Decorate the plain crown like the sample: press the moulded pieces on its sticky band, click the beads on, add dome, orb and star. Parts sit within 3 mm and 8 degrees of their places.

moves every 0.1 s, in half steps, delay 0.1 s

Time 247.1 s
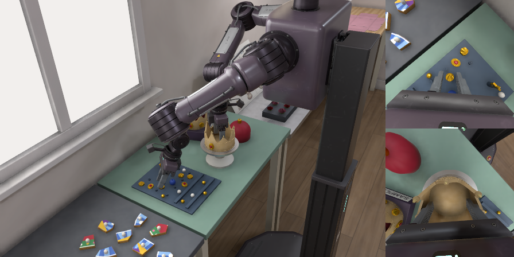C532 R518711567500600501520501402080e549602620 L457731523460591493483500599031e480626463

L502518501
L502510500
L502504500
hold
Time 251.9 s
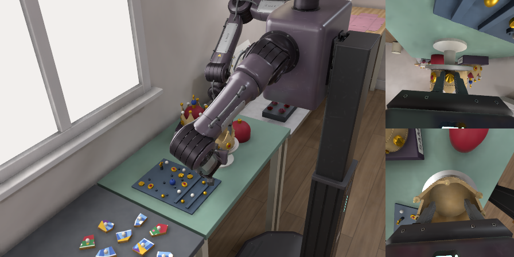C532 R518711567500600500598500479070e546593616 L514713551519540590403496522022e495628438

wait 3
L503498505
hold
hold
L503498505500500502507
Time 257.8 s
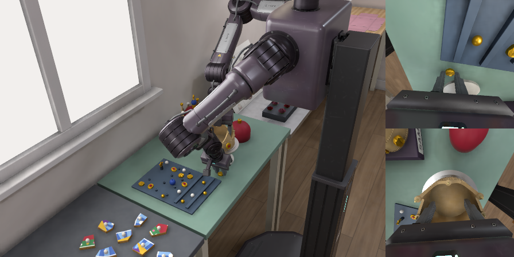C532 R518711567500600500598500479070e546593616 L518737544519591535412500548023e487633457

L501458487
L515460463
L532476440
L539500434
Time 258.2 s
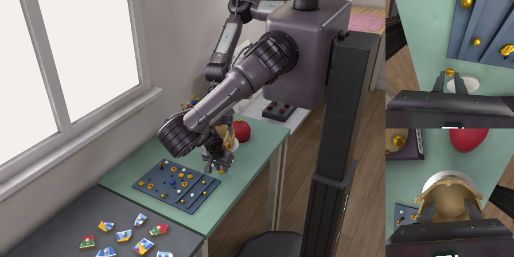C532 R518711567500600500598500479070e546593616 L522730534519591536412500548023e487628448

L537522441
L522536466e507504494
L510536489
L502522501
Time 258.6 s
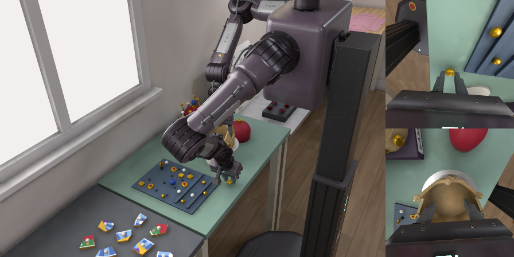C532 R518711566500600500598500479070e546593616 L526736528519591536412500548023e490628445

hold
hold
hold
hold
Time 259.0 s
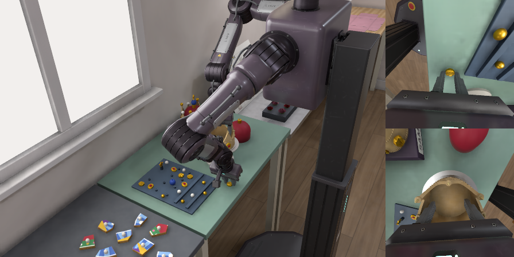C532 R518711567500600500598500479070e546593616 L526737528519591536412500548023e490629446

hold
L502498500
hold
hold
L502500500500500500507
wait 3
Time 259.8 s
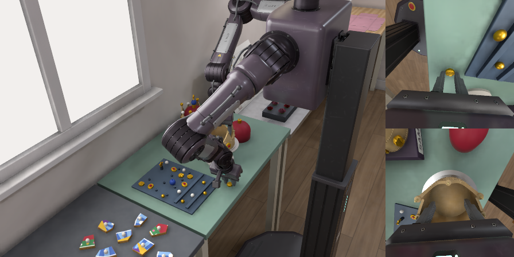C532 R518711567500600500598500479070e546593616 L526737527519591536412500548029e490629445

hold
hold
Le505504497
Le517512485
Le526518479
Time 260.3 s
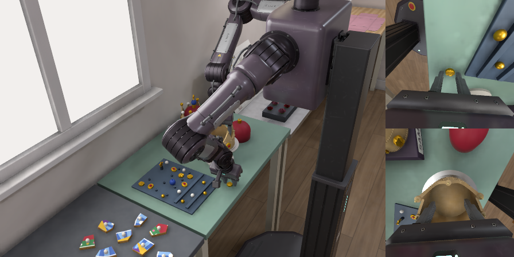C532 R518711567500600500598500479070e546593616 L526737527519591535412500548030e492630444

Le530518478
L502498501e530518480
Le531518482
Le531520484
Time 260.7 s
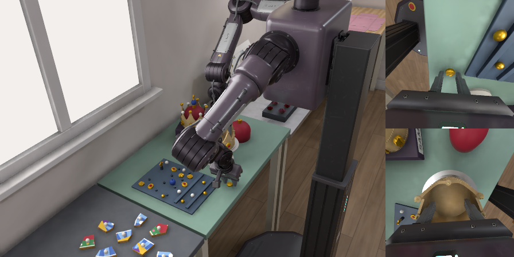C532 R518711567500600500598500479070e546593616 L526737527519591535412500548030e498634439

Le533520483
Le535520485
Le536520487
Le538520488
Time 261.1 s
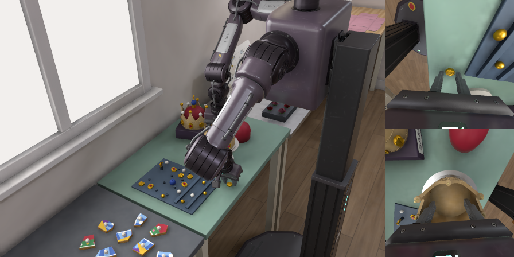C532 R518711567500600500598500479070e546593616 L526737527520591535412500548030e506638435

Le541522490
L502498500499502504500e537520491
L501490498497508511500e521510495
L498482499491516523500
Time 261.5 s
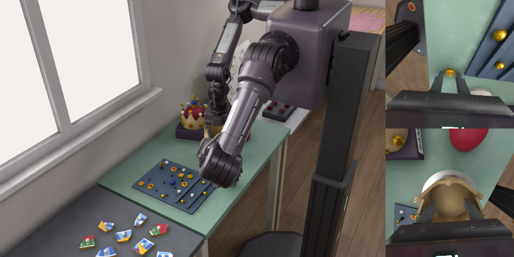C532 R518711567500600500598500479070e546593616 L526737527518592535413499549030e514641433

L496484499485526539500
L496488499478536551500
L497490497474540554500
L497490497471538550500
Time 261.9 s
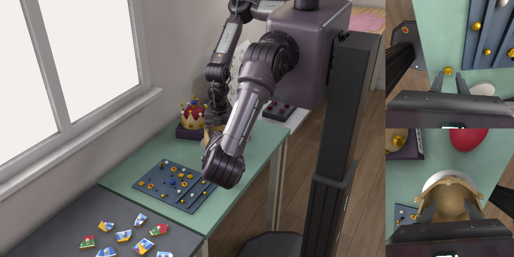C532 R518711567500600500598500479070e546593616 L525734527495598521430482569030e513644437

L499490496468536545500
L499490496467534541500
L499492494465532540500
L500494494460534539500
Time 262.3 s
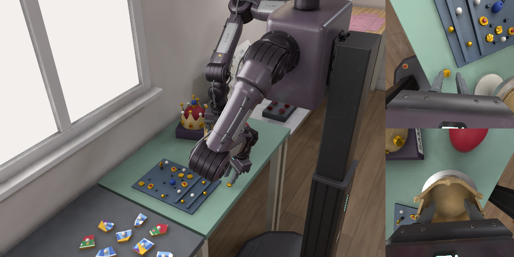C532 R518711567500600500598500479070e546593616 L524732526462592501461483591030e500647455

L503496495460532537500
L503504497469522526500
L501510498481512515500
hold
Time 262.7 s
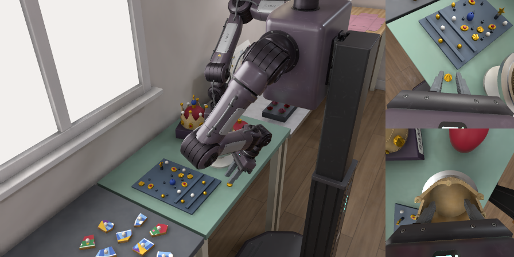C532 R518711567500600500598500479070e546593616 L523732526444582490479498598030e501653469

hold
L502500500500500500500
hold
L502502500
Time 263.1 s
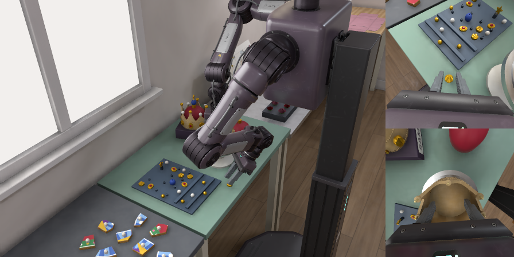C532 R518711567500600500598500479070e546593616 L523733525442581489481500598030e501653469

L502512500
L501520498
L502516500
L502510500
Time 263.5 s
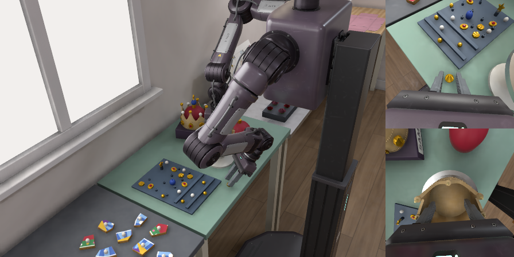C532 R518711567500600500598500479070e546593616 L523736525442581489481500598030e501653470

hold
hold
L502500500500500502497
L502500500
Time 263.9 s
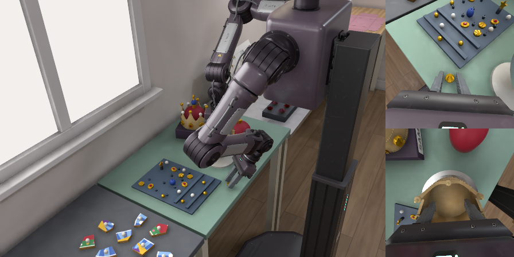C532 R518711567500600500598500479070e546593616 L523737525442581489481500598030e501653471

hold
hold
hold
L502498500500500500497
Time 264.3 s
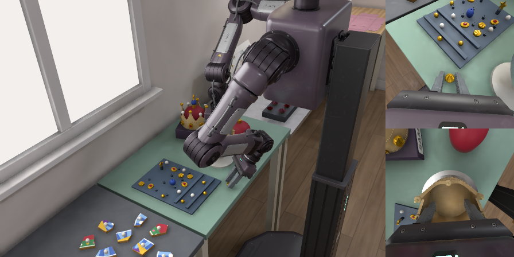C532 R518711567500600500598500479070e546593616 L523737525442581489481500598027e501654471

hold
L502500500500500500497
hold
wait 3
L502482501505496497500
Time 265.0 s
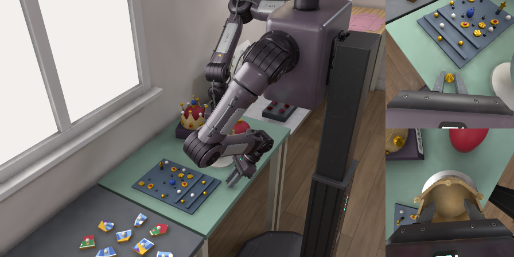C532 R518711567500600500598500479070e546593616 L523736525442581489480499598022e501653471

L501464506516492492500
L497460511535486483500
L494462516549478473500
L491462521557470465500
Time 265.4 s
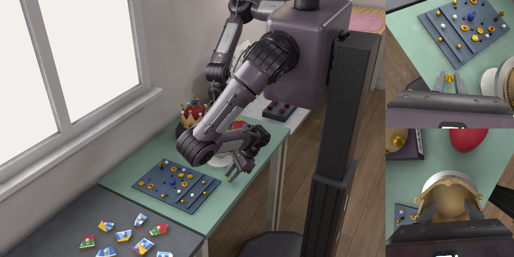C532 R518711567500600500598500479070e546593616 L522729527453588504468480593022e494645463

L491464523560468460500
L493466522557468457500
L494468524554468453500
L492468525553468449500
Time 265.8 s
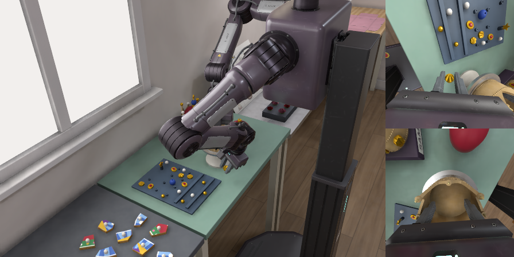C532 R518711567500600500598500479070e546593616 L520721533479591535437460566022e488628448

L488468526550470446500
L485474529547472441500
L479478532543474440500
L478482534539478441500
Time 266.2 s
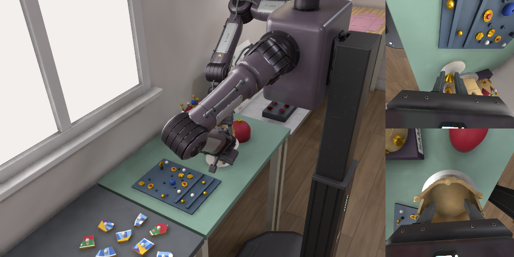C532 R518711567500600500598500479070e546593616 L515715540507574567408479533022e491618436

L481486538533482444500
L493492537523490459500
L504496534513496478500
L507496521506498490500
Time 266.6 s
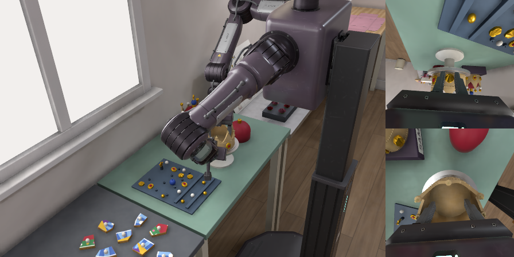C532 R518711567500600500598500479070e546593616 L513713547520559578403499525022e491620438

L506498507
hold
hold
L504498507
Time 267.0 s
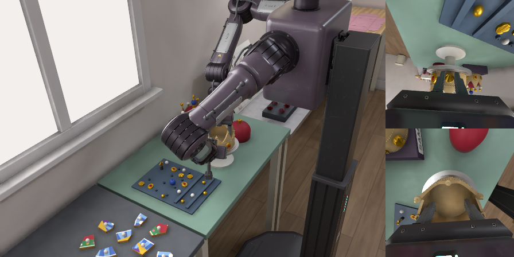C532 R518711567500600500598500479070e546593616 L513713548520559578403500524022e491621438

L505498513499498502500
L503498514
L504498509
L504500507
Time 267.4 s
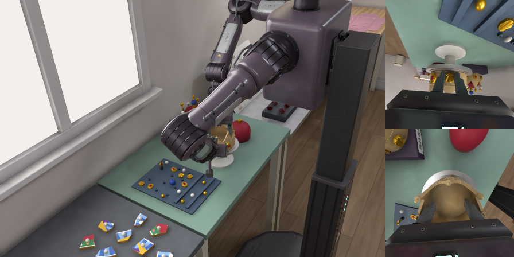C532 R518711567500600500598500479070e546593616 L514713550519559578403499524022e490622439

L503500505
hold
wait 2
L503500503500500500507
hold
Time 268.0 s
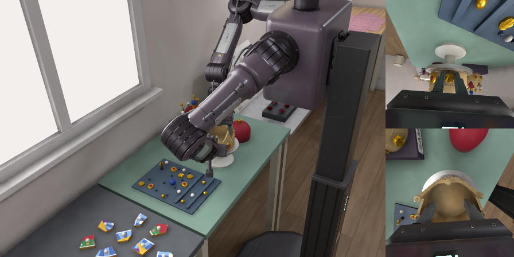C532 R518711567500600500598500479070e546593616 L514713550519559578403499524022e490622440

hold
hold
hold
hold
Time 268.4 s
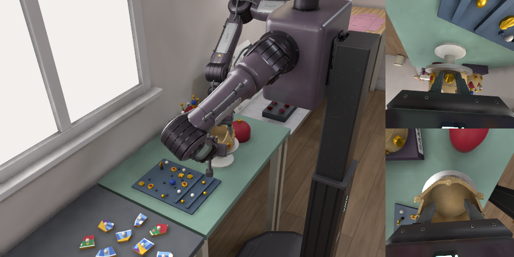C532 R518711567500600500598500479070e546593616 L514713551519559578403499524029e490623440

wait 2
L488502478494498500500
L472510455484492496500
L450522449467480492500
L432532449450468490500e485476506
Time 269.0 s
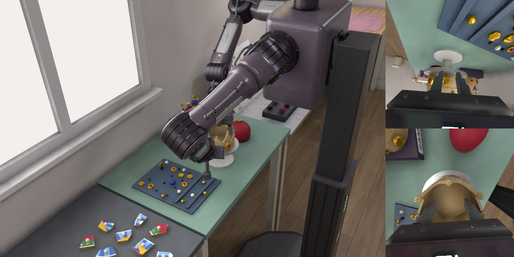C532 R518711567500600500598500479070e546593616 L507716543515569571401505516029e491618437

L422538452440458492500
L418540453437454497500
L420538454442452500500
L425536457450456504500
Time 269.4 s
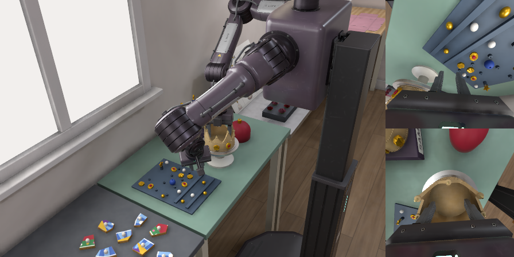C532 R518711567500600500598500479070e546593616 L490725532500593537403508478029e486618443

L445536469464468505500
L468532481481480505500
L487518491491492504500
L499506496496498501500
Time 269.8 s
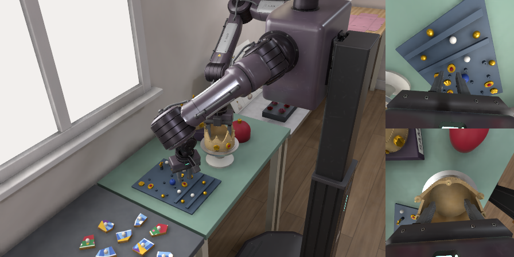C532 R518711567500600500598500479070e546593616 L481731527492598519408500462029e484622450

hold
hold
L502510501500502502500
L500520502
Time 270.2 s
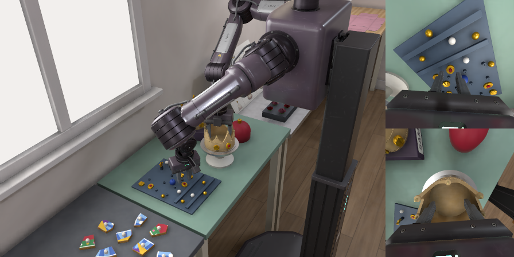C532 R518711567500600500598500479070e546593616 L481732527492598519408500462029e484622450

L500520502
L500512502
hold
hold
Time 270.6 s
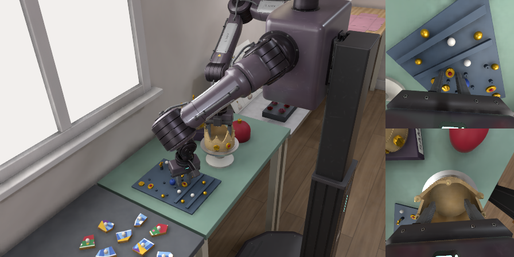C532 R518711567500600500598500479070e546593616 L480736528492598519407500462029e484624451

L502498501500500500497
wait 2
L502498500
L502498500500500500497
hold
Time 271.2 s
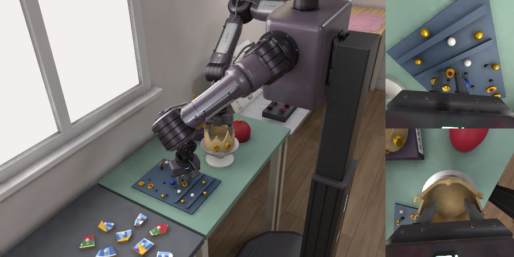C532 R518711567500600500598500479070e546593616 L480736528492598519407500462023e484624452

L502500500500500500497
hold
hold
L502500500498500500497
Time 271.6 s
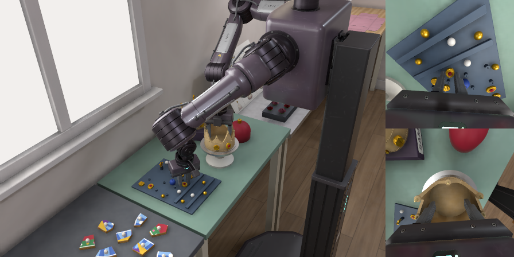C532 R518711567500600500598500479070e546593616 L480736528492598519407500462021e484624452

hold
hold
L505482505503494495500
L509466510507486486500
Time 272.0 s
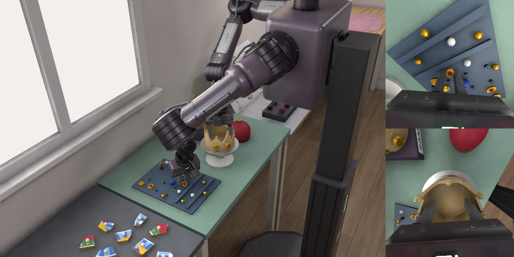C532 R518711567500600500598500479070e546593616 L481733528495598520409503459021e484623451

L516464521509472471500
L524470531511458454500e494494508
L528474536511450444500
L526474537507448438500
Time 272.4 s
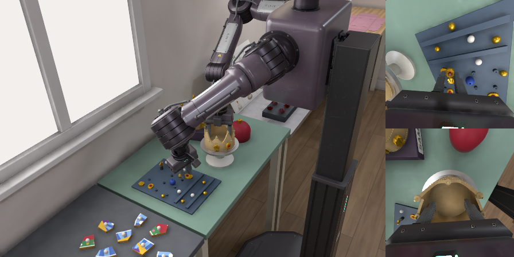C532 R518711567500600500598500479070e546593616 L485727535521593530434536434021e483622451

L527478534502450435500
L525478533498452435500
L527478532493454432500
L527478532489458431500
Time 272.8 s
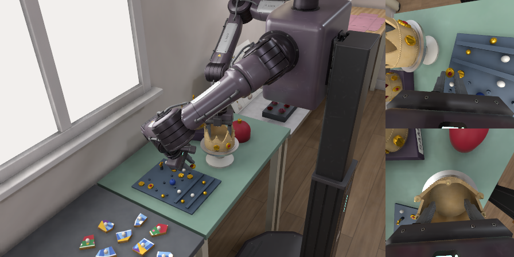C532 R518711567500600500598500479070e546593616 L490723541548578540480554419021e483627456

L527478532484462430500
L525476533480466429500
L525474535478470427500
L527474534476474428500e499522601
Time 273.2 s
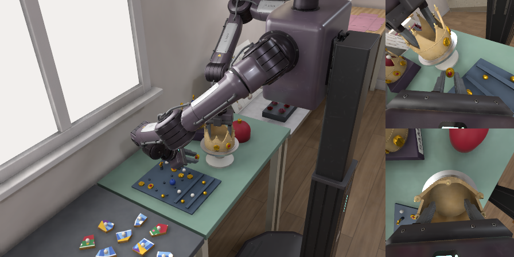C532 R518711567500600500598500479070e546593616 L495718548573550547530538413021e484635471

L529476534475480432500e498508614
L527476534474486438500e506504622
L526480531481490457500e512506590
L524486523490494476500e512506548
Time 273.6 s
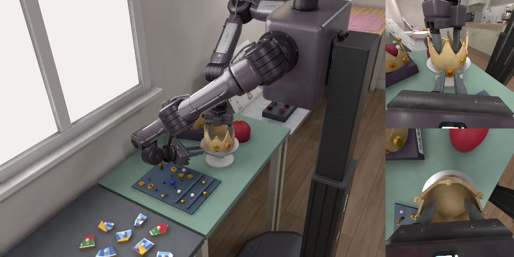C532 R518711567500600500598500479070e546593616 L500714556583524550551504414021e485637492

L518494508
L510496499500500498500
hold
hold
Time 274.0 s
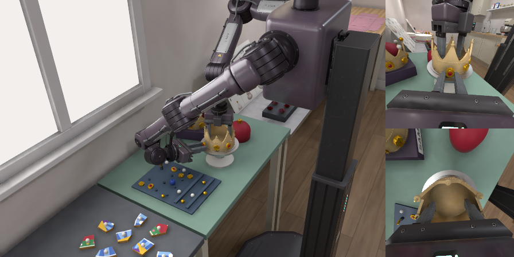C532 R518711566500600500598500479070e546593616 L502713557584520550551500414021e485637494

hold
hold
L506498500
L508496500
hold
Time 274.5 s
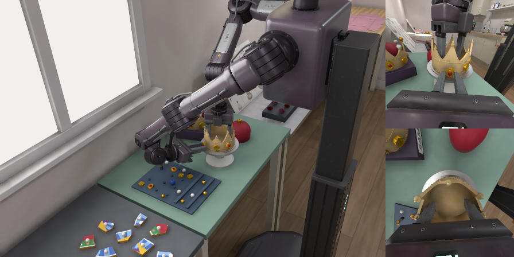C532 R518711567500600500598500479070e546593616 L502713557584521550551500414021e486638494

hold
hold
L509496504
L515496509e500502498
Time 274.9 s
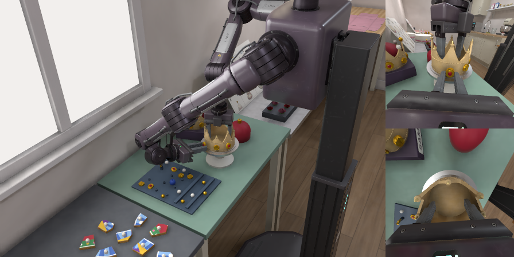C532 R518711567500600500598500479070e546593616 L502713558584520550551500414021e486638494

L516496506e498502492
L512496505e499500494
L509496504
L509496502
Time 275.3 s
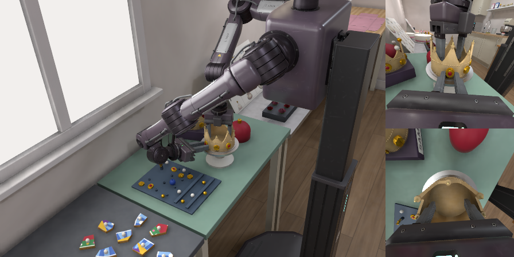C532 R518711567500600500598500479070e546593616 L504713559584521550551500414021e485638491

hold
hold
hold
L508498500502500500507
hold
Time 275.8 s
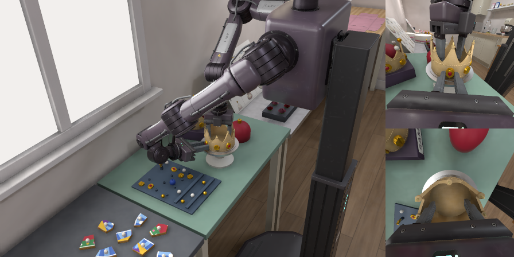C532 R518711567500600500598500479070e546593616 L504713559584521550551500414021e486638491

hold
hold
hold
hold
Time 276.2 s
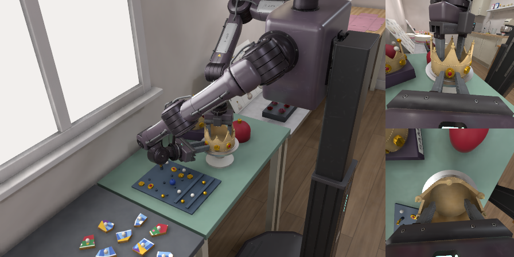C532 R518711567500600500598500479070e546593616 L505713559584520550551500414028e486638491

hold
hold
R504498499500504500500 L485498491504502507500
R504498499500506500500 L466502480511504518503
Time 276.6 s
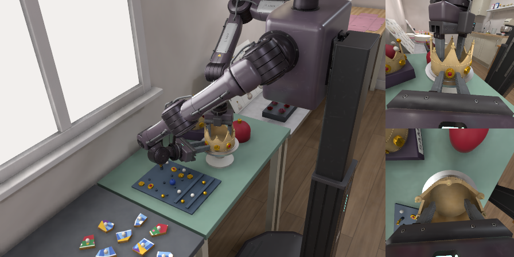C532 R518711567500600500598500478070e546593616 L503713558584521550551502414028e485638491

R502500500 L450506475523508533500
R502500500500502502512 L446510472533514549500
L444512473540522560500
L446514472541526564500
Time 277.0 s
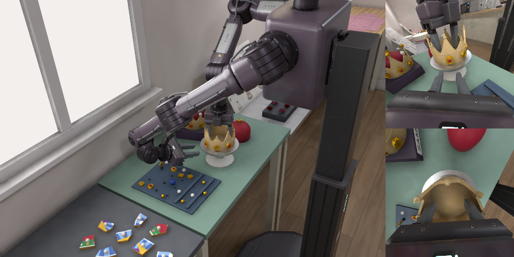C532 R518711566499600500597501476070e546594616 L491716552579538548534538414031e480631485

L447514476539530564500
L449514478538534563500
L449514478536538563500
L451512477532542562500
